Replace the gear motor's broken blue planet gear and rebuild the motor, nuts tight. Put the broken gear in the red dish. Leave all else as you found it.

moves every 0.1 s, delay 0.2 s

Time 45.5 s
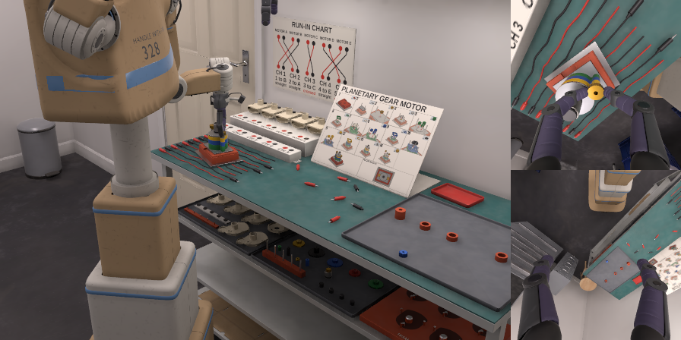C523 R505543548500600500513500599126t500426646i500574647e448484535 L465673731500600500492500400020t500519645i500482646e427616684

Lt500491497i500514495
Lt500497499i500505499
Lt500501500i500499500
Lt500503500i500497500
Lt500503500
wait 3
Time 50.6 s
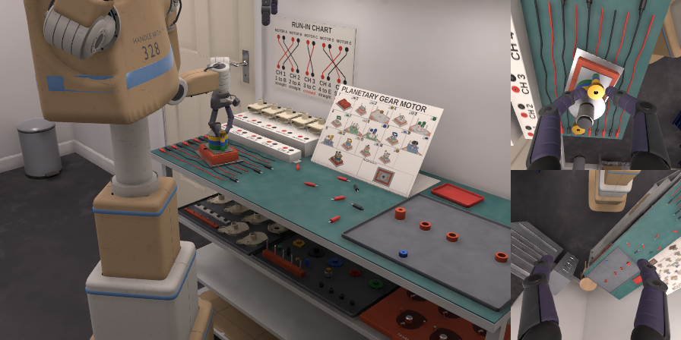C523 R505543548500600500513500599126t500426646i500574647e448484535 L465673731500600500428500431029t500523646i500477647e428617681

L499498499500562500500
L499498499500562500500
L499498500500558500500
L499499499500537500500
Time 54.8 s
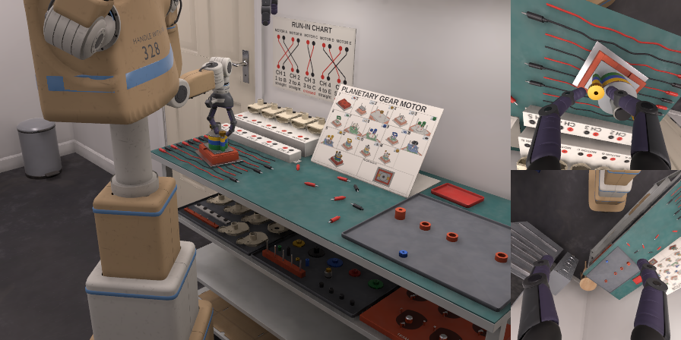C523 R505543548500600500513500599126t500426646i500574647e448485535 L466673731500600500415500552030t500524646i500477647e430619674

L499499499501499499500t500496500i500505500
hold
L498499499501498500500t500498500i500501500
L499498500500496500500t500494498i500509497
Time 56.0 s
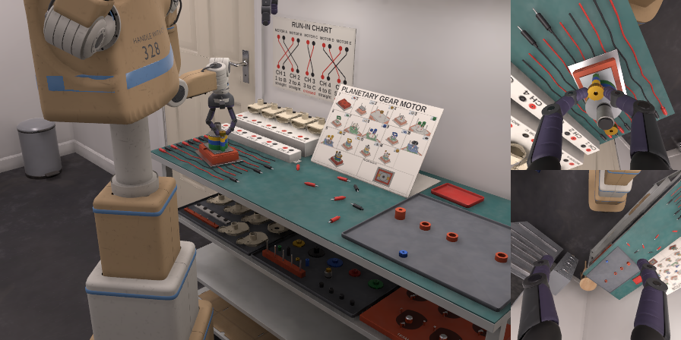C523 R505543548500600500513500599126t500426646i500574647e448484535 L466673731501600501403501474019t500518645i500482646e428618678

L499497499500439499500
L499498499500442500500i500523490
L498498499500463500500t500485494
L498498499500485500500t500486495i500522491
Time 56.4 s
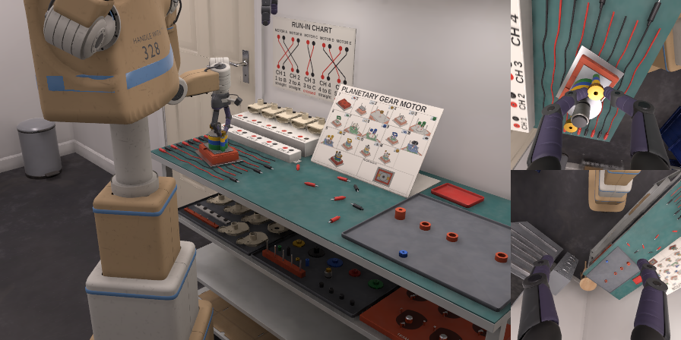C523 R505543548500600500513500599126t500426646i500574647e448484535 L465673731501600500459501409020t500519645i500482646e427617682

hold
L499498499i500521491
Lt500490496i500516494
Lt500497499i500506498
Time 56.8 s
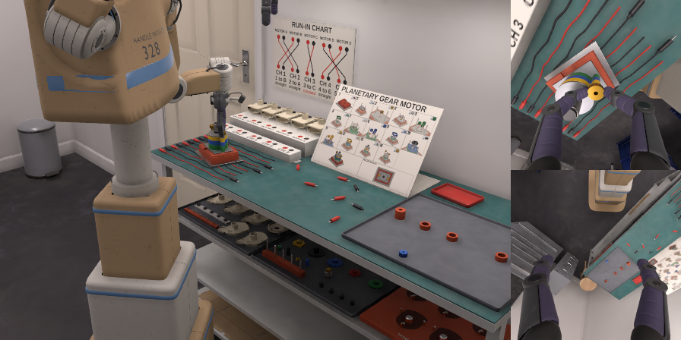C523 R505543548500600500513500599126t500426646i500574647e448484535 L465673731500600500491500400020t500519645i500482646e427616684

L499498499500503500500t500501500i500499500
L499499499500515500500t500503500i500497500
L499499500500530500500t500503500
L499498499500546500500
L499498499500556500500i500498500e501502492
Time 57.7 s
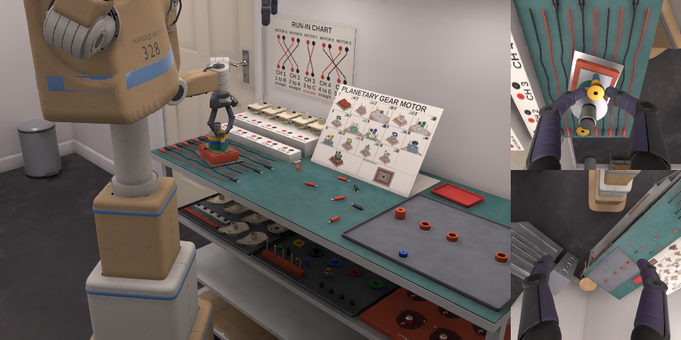C523 R505543548500600500513500599126t500426646i500574647e448485535 L465673731500600500428500431028t500523646i500478646e427618680

L500498499501562501500
L499498499501558500500
L499499499500537500500
L499499499500514500500
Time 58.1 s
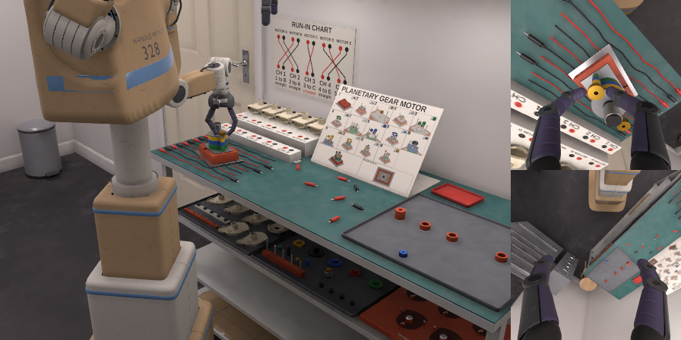C523 R505543548500600500513500599126t500426646i500574647e448485535 L466673731500600500403500524030t500524646i500477646e429618676

L499498500
hold
hold
hold
Lt500496500i500504500
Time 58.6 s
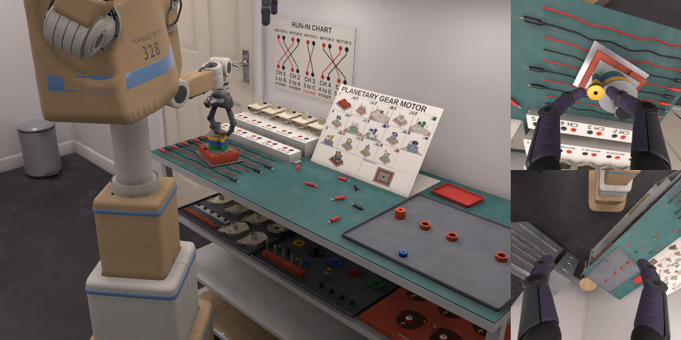C523 R505543548500600500513500599126t500426646i500574647e448485535 L466673731500600500416500554030t500524646i500477646e430619674

L499498499500499500500
L499498499500498500500t500496500i500504500
L499498499500496500500i500505499
L499498499500485500500t500488496i500518493
L498498499500471500500t500479491i500530485
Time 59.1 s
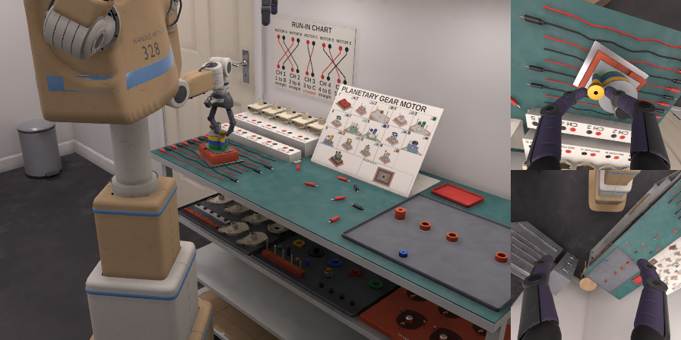C523 R505543548500600500513500599126t500426646i500574647e448485535 L466673731500600500415500553024t500520646i500480646e430619674

L498498499500456499500t500478490i500530485
L498498498500445499500t500480491i500529486
L499498498500439499500t500484494i500524490e497497513
L499498498500438500500t500483493i500525489
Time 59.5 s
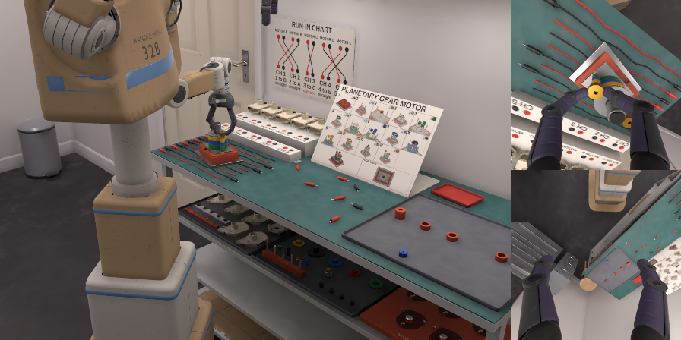C523 R505543548500600500513500599126t500426646i500574647e448485535 L466673731500600500402500518019t500518645i500482646e429618675

L499498498500439500500i500524490
L499498498499439499500t500485494i500523490
L499498499500439499500i500522491
L499498499500443499500t500486494i500521491
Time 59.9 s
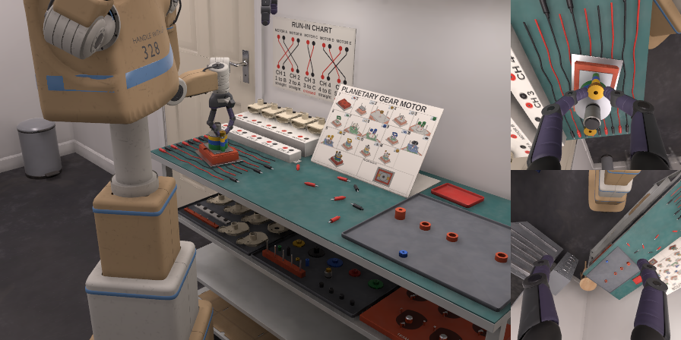C523 R505543548500600500513500599126t500426646i500574647e448484535 L465673731500600501424500434020t500518645i500482646e427617681

L499498499500464500500t500486495i500521492
L500498499500486500500
Lt500489496i500517494
Lt500493498i500511497
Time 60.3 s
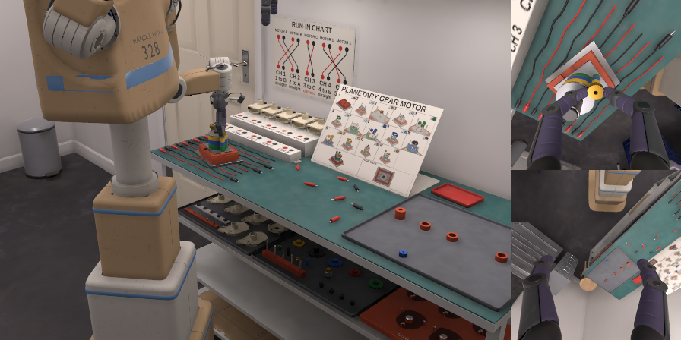C523 R505543548500600500513500599126t500426646i500574647e448484535 L465673731500600500489500401020t500518645i500482646e427616684

L499498499t500494498i500509497
Lt500498499i500503499
L499498499500503500500t500501500i500499500
L499498499500515500500t500503500i500497500
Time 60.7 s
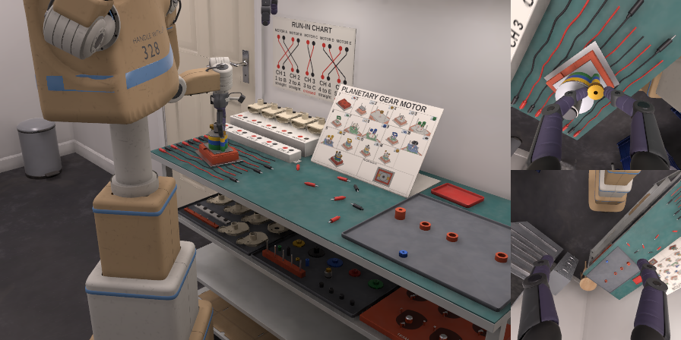C523 R505543548500600500513500599126t500426646i500574647e448484535 L465672731500600500491500400021t500519646i500481646e427616685

L499499499500530500500t500503500
L499499499500545500500
L499499499500555500500i500499500
L499498500500561500500t500501500i500499500
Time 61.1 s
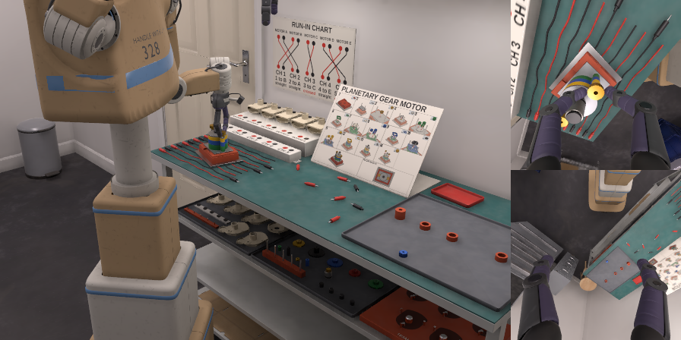C523 R505543548500600500513500599126t500426646i500574647e448484535 L465673731500600500462500407027t500522646i500478647e427617683

L499498500500562500500i500499500
L499499499500562500500i500499500
L499499499501561500500e502501494
L499498499501561500500
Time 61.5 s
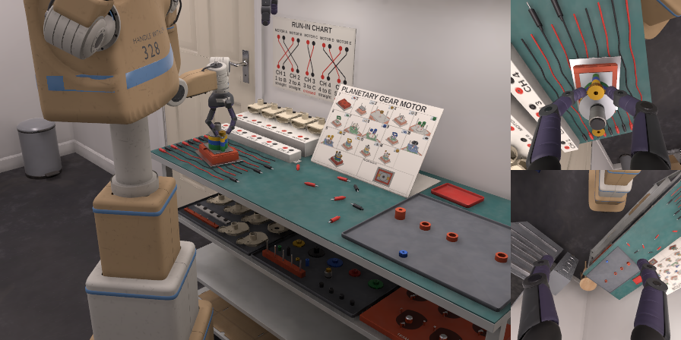C523 R505543548500600500513500599126t500426646i500574647e448484535 L465672731500600500405500470029t500523646i500477647e428618678

L499498500500557500500
L500498500500538500500
L499499499
hold
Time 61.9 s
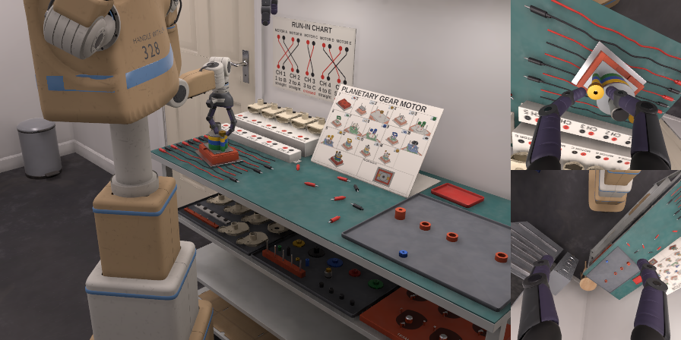C523 R505543548500600500513500599126t500426646i500574647e448484535 L466672731500600500413501550030t500523646i500477647e429618675

hold
Lt500496500i500505500
L499498500500499501500
L499498500500498501500t500500501i500501500
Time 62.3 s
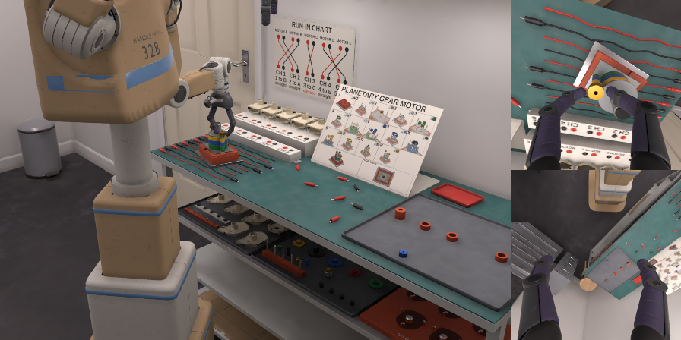C523 R505543548500600500513500599126t500426646i500574647e448484535 L466673731500600500416500554030t500523646i500477647e429618675

L499498499500496500500t500493498i500511496
L499499499500485500500t500485494i500523490
L499498499500471500500t500484493i500525489
L498498499501456499500t500486495i500521492
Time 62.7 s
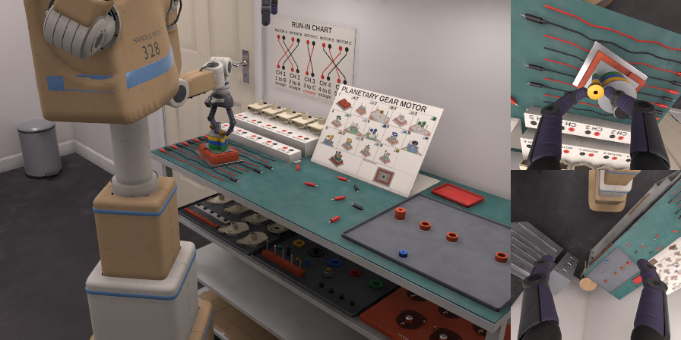C523 R505543548500600500513500599126t500426646i500574647e448484535 L466673731500600500413500550021t500519646i500481646e429618675

L498498499501445499500t500485494i500522491
L499498499500439499500t500484494i500524490
L499498498500438500500t500483493i500525489
L499498498500438500500t500484494i500524490
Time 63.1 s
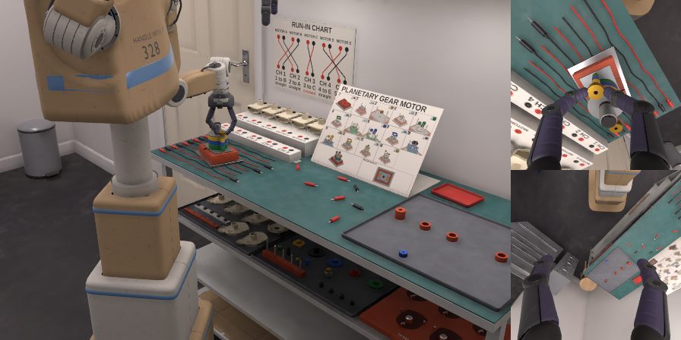C523 R505543548500600500513500599126t500426646i500574647e448484535 L465673731500600501401500485020t500519645i500482646e428618677

L499498499500437499500t500485494i500522490
L499497499500438499500t500486494i500521491
L499498499500443499500t500486495
L500498499500463500500i500520492e500497512
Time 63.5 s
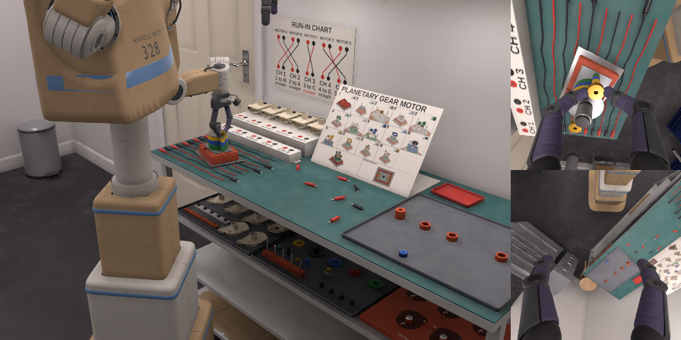C523 R505543548500600500513500599126t500426646i500574647e448484535 L465673731500600500450500414020t500519645i500482646e427617681

L500498499500486500500
hold
Lt500487495i500519492
Lt500490497i500514495
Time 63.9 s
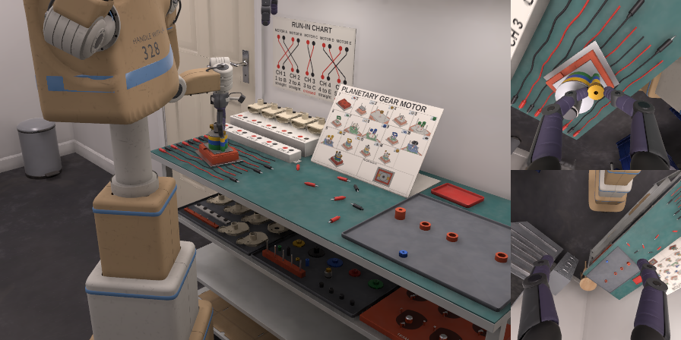C523 R505543548500600500513500599126t500426646i500574647e448485535 L465673731499600500492500400020t500519646i500482646e427616685

L499498499t500497499i500505499
L499498500500503500500t500501500i500499500
L499498500500516500500t500503500i500497500
L499498499500531500500t500503500
L499499499500545500500i500498500
L499499499500556500500i500498500
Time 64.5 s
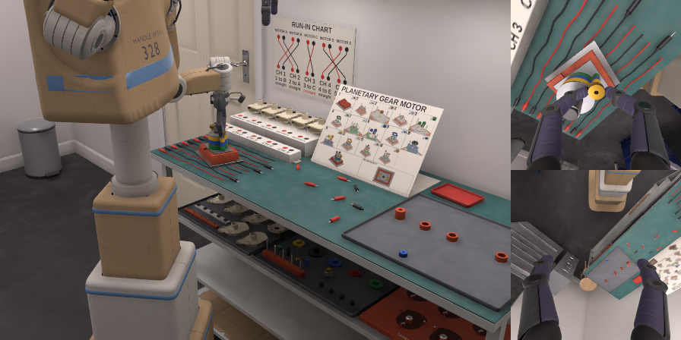C523 R505543548500600500513500599126t500426646i500574647e448485535 L465672731499600500483500402024t500521646i500480646e427616685

L499498499500561500500i500498500
L499498499500561500500t500501500
L499498500500562500500
L499499500500562500500i500499500
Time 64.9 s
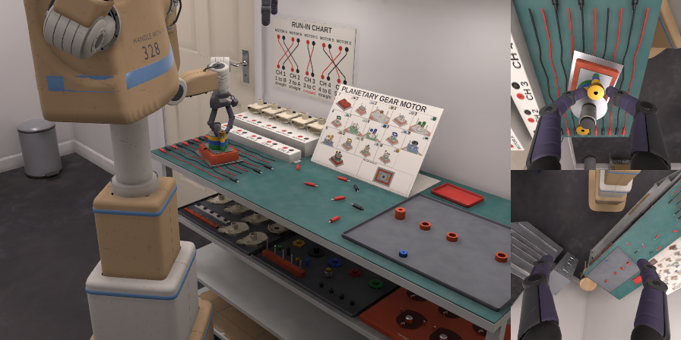C523 R505543548500600500513500599126t500426646i500574647e448484535 L465672731500600500421499439029t500523646i500478646e427618680

L499499499500561500500
L500498499500557500500
L499498499500537500500
L499498499501515500500
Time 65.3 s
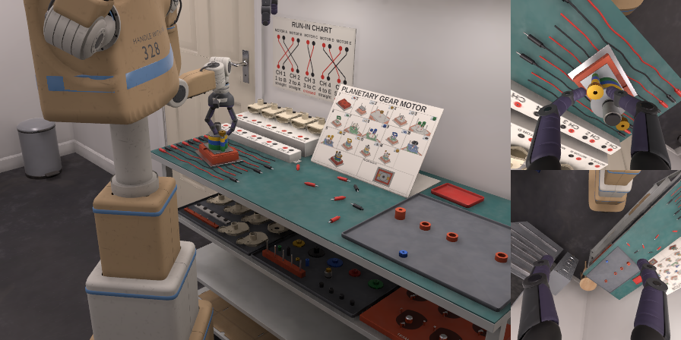C523 R505543548500600500513500599126t500426646i500574647e448485535 L465672731500600500403500524031t500524646i500477646e429618676

hold
hold
L498499499500499500500t500495500i500505500
L498500499499498499500
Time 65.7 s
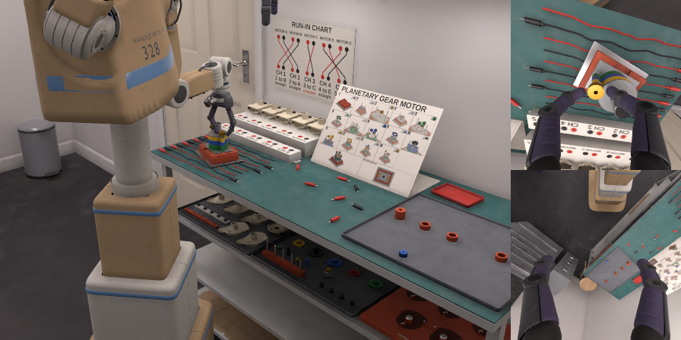C523 R505543548500600500513500599126t500426646i500574647e448485535 L466672731500600500417499555031t500524646i500477646e430619674

Lt500496500
L499498500500496500500t500495498i500509497
L499498499500484500500t500488495i500520492
L499498499500470500500t500482492i500526488e496499508
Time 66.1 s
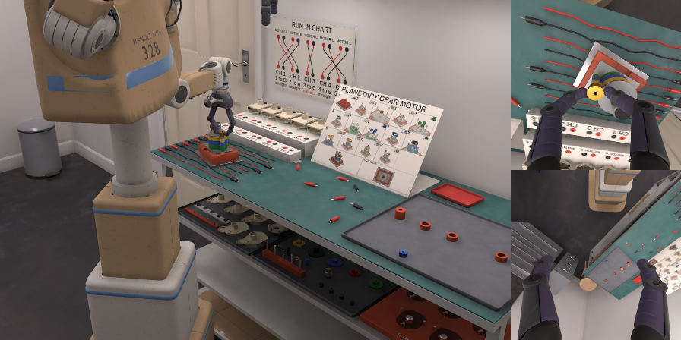C523 R505543548500600500513500599126t500426646i500574647e448485535 L465673731500600499416501554024t500520646i500480647e430619674

L499498499500456500500t500484493
L499498499500444500500t500483493i500525489
L499498499500439500500
L499498499500438500500i500524489
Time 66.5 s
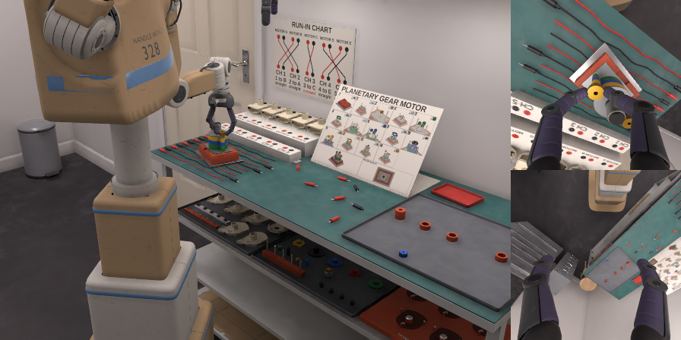C523 R505543548500600500513500599126t500426646i500574647e448485535 L465673731500600500401500517020t500518645i500482646e429618676

L498498499500438500500i500524490
L498498499500438499500
L499498499500439499500e500496515
L499498499500443500500t500485494i500523490
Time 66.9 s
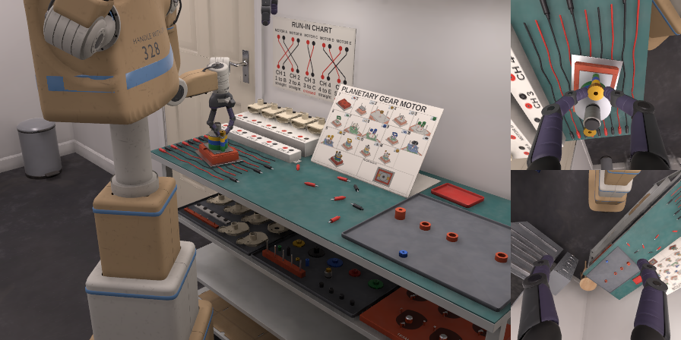C523 R505543548500600500513500599126t500426646i500574647e448485535 L465673731500600500425500434020t500518645i500482646e427618680

L499498499500464500500
L499498500500486500500i500522491
hold
hold
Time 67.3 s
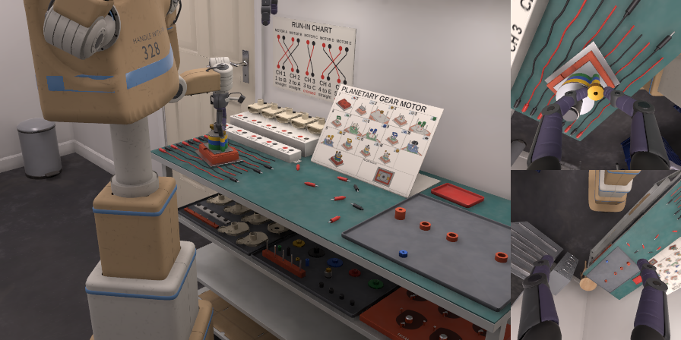C523 R505543548500600500513500599126t500426646i500574647e448484535 L465673731500600500490500401020t500518645i500482646e427616685

Lt500489496i500516494
Lt500496499i500506498
Lt500501500i500499500
L498499499t500503500i500497500
Li500497500
L499499499
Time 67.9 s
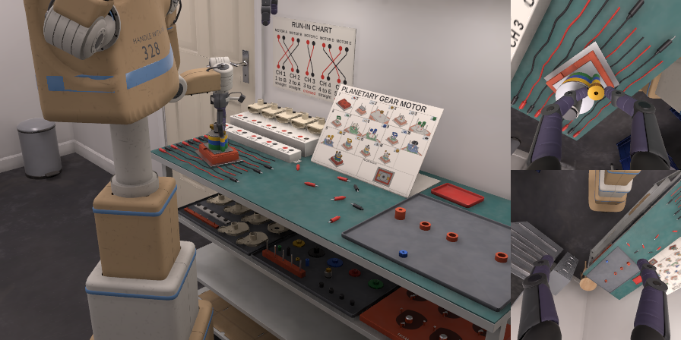C523 R505543548500600500513500599126t500426646i500574647e448484535 L465673731500600500492500400023t500521646i500481646e427616685

L499498499500502500500
L499498499500515500500i500498500
L499498499500530500500t500501500
L500498499500546500500
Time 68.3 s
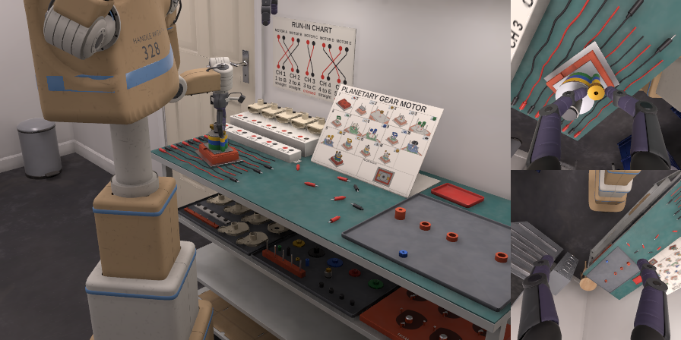C523 R505543548500600500513500599126t500426646i500574647e448484535 L465673731500600500489500401027t500522646i500479646e427616685

L499498499500555500500t500501500
L499499499500560500500
L499499499500562500500t500501500
L499498500501562500500
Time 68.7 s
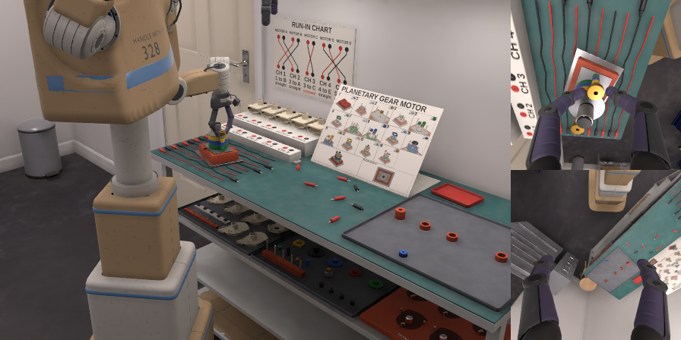C523 R505543548500600500513500599126t500426646i500574647e448484535 L465673731500600499428500431029t500523646i500477646e427617682

L499498500501561500500
L499498499500562500500
L499498499500558500500
L499498499500536500500
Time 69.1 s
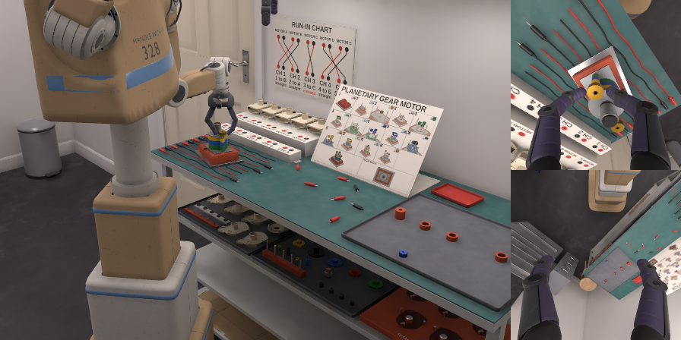C523 R505543548500600500513500599126t500426646i500574647e448484535 L465673731500600500401500513030t500524646i500477646e428618677

L499499499500513500500
hold
hold
L499497499t500496500i500504500
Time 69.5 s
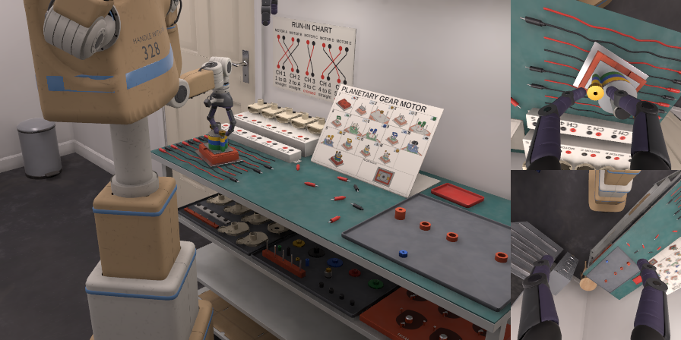C523 R505543548500600500513500599126t500426646i500574647e448484535 L465673731500600500416500554030t500524646i500477646e430618674

L500497499501499499500
Lt500496500
L499498499500496500500i500504499
L499498499500485500500t500488496i500518494
L499499500500472500500t500479490i500530485
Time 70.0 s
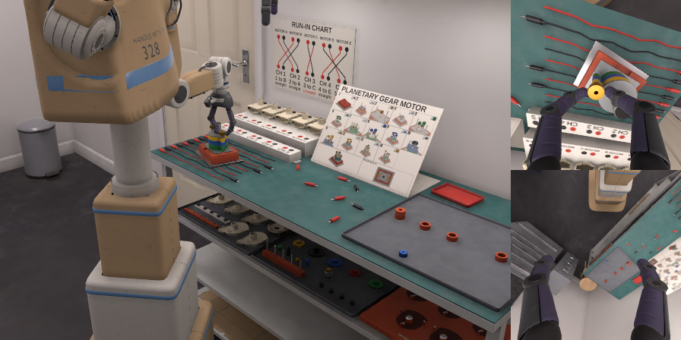C523 R505543548500600500513500599126t500426646i500574647e448484535 L466672731501600500415500553024t500521646i500480646e430619674

L498499500500456499500t500477489i500532483
L498498499500445499500t500479491i500529486e495498511
L499498499500440500500t500481492i500528487
L499498499500439500500i500527488
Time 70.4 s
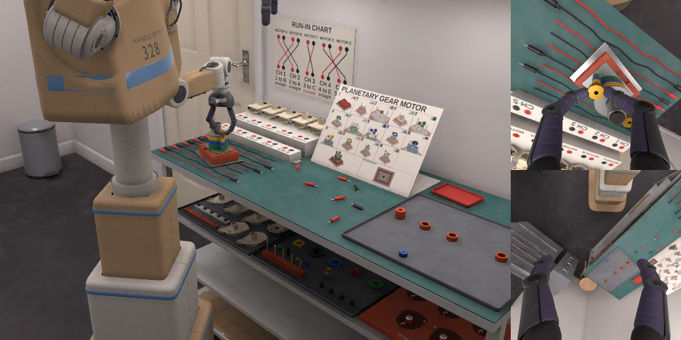C523 R505543548500600500513500599126t500426646i500574647e448484535 L466672731501600500401500517019t500519645i500483645e429618675

L499498499500439499500t500482493i500526488
L499498499500440499500i500525489
L499498499499439499500t500483493
L499498499499442499500i500524490
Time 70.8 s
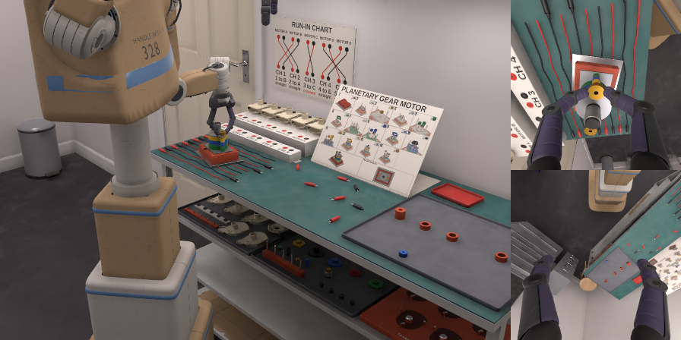C523 R505543548500600500513500599126t500426646i500574647e448484535 L465672731500600501424501435019t500519645i500483646e427617680

L499498499500464500500t500484494i500523490
L499498499500486500500
Lt500485494i500522490
Li500521491
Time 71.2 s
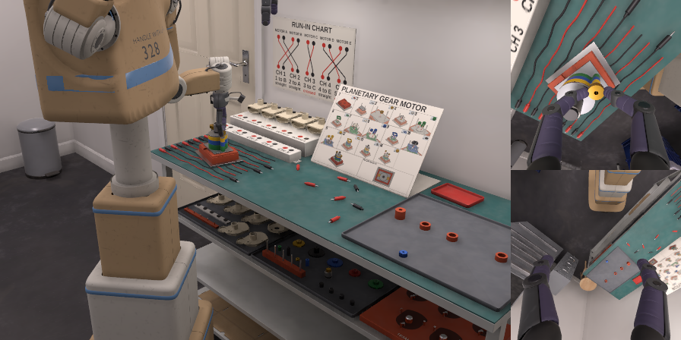C523 R505543548500600500513500599126t500426646i500574647e448484535 L465672731500600500489500401020t500519645i500483646e427616684

Lt500489496i500516494
Lt500496499i500506498
L499498500500503500500t500501500i500499500
L499498500500515500500t500503500i500497500
L499498500500530500500
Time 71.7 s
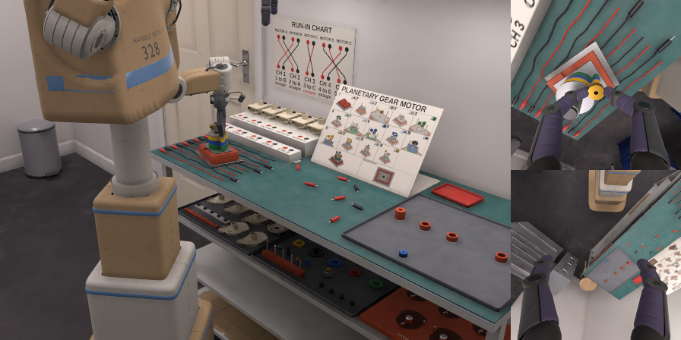C523 R505543548500600500513500599126t500426646i500574647e448484535 L465672731500600500491500400021t500519646i500482646e427616684

L499498499501545500500
L499499499501555500500
L499499499501561501500i500499500e502502492
L499499499500562501500i500499500
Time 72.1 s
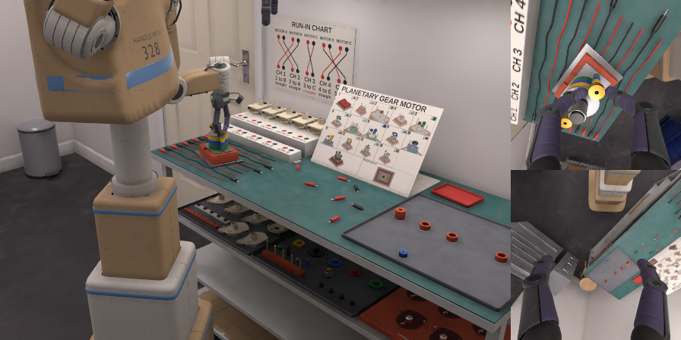C523 R505543548500600500513500599126t500426646i500574647e448484535 L465672731500600500454500411026t500522646i500479646e427617682

L499498499500561500500t500501500i500498500
L500498499500562500500
L499499499501562500500
L499499499501557500500t500501500
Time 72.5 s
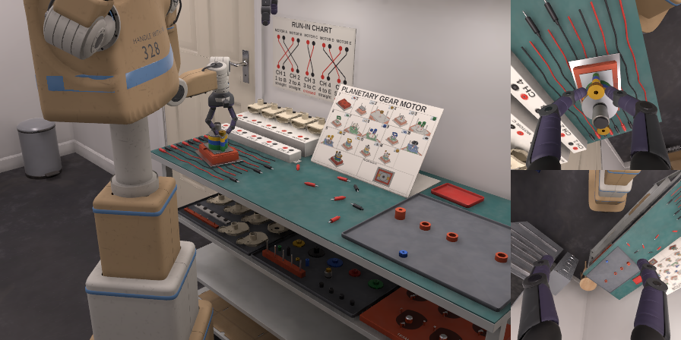C523 R505543548500600500513500599126t500426646i500574647e448484535 L466672731500600500402500480028t500523646i500478646e428618678

L499498499500536500500
L499498499500514500500
hold
hold
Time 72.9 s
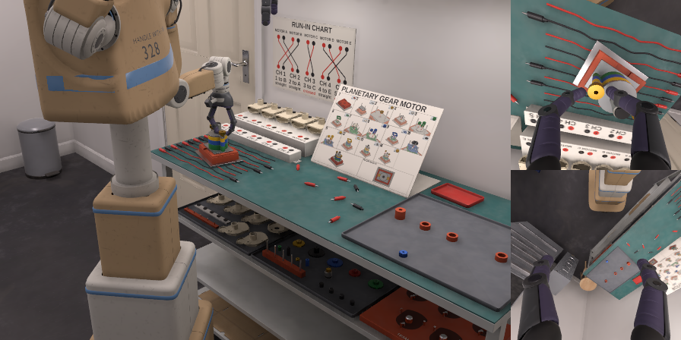C523 R505543548500600500513500599126t500426646i500574647e448484535 L466672731501600500413500550030t500524646i500477646e430618674

L499499499501499501500t500496500i500504500
L498499499501498501500
Lt500496500
L498498499500496500500i500504499
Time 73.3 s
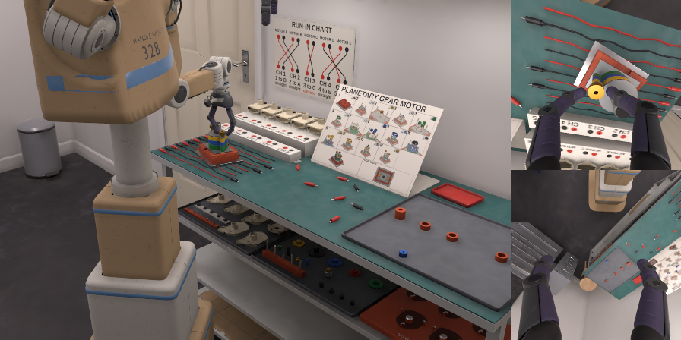C523 R505543548500600500513500599126t500426646i500574647e448484535 L466672731500600500416500554029t500523646i500478646e429618674

L499499499500485500500t500489496i500518493
L499499499500471499500t500479491i500531485
L499498499500456499500t500477489i500534483
L498498499500445499500i500532484
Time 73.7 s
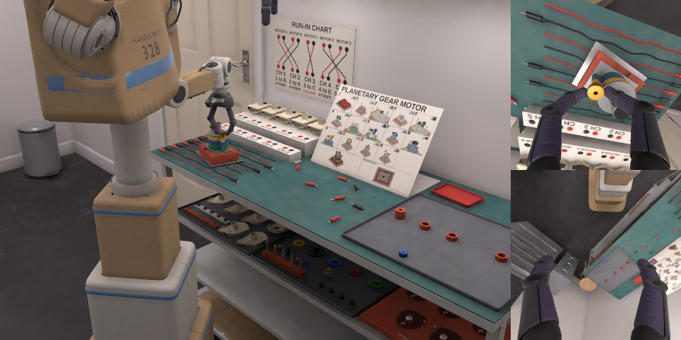C523 R505543548500600500513500599126t500426646i500574647e448484535 L466672731499600501411499546022t500519646i500481646e429618675

L499498499500439499500t500479490i500530485
L499498499500437499500t500480491i500529486e497497515
L499498499500439500500t500481492i500528487
L499498499500439500500
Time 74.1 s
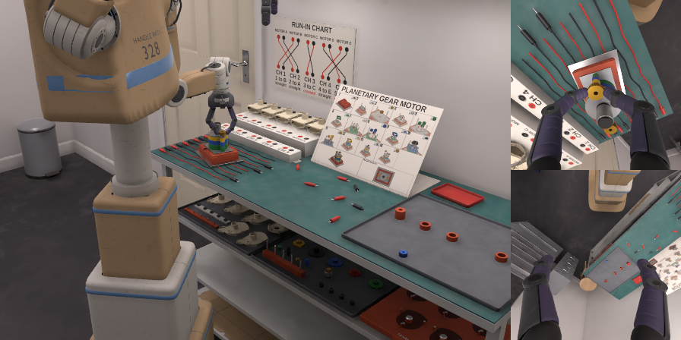C523 R505543548500600500513500599126t500426646i500574647e448484535 L465672731500600501404500473019t500518645i500482645e428618677

L499498499500438499500
L498498499500442499500t500482492i500527487
L498497499500463499500i500527488
L499496499t500482493
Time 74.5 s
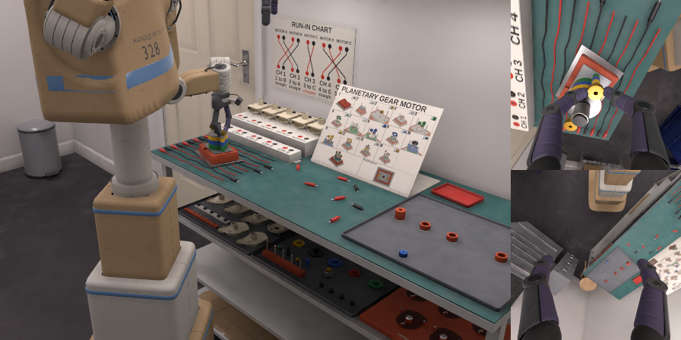C523 R505543548500600500513500599126t500426646i500574647e448484535 L465672731500600501460500408019t500518645i500482646e427617683

L499494499500498500500
L499494499
Lt500483493i500526489
L499497499i500525489
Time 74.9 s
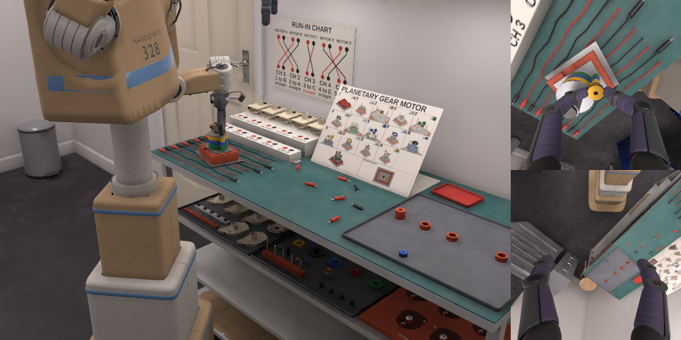C523 R505543548500600500513500599126t500426646i500574647e448484535 L465671731500600501492501400020t500518645i500482646e426616686

Lt500484493i500524489
Lt500484494i500523490
Lt500485494
hold
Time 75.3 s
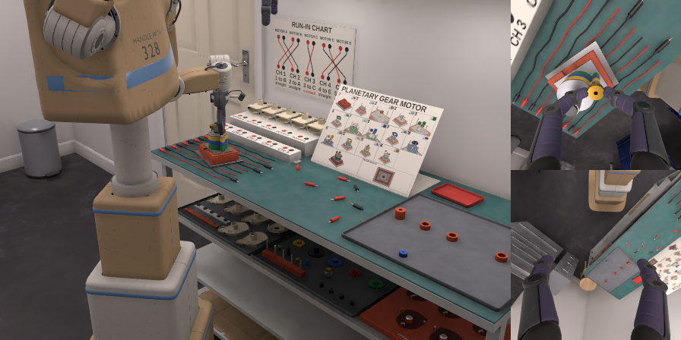C523 R505543548500600500513500599126t500426646i500574647e448484535 L465671731500600500492500400020t500518645i500482646e425616686

L499497499i500522491
L499491499
L499484499500499500500
L499478500e489495512
L499475499e490495511
L499480499e494497505
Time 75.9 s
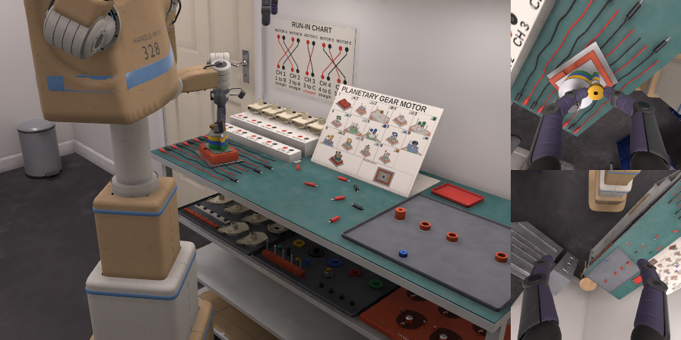C523 R505543548500600500513500599126t500426646i500574647e448484535 L465668731500600501493501400020t500519645i500482646e423615689

L498487499e499500498
L499494499
hold
hold
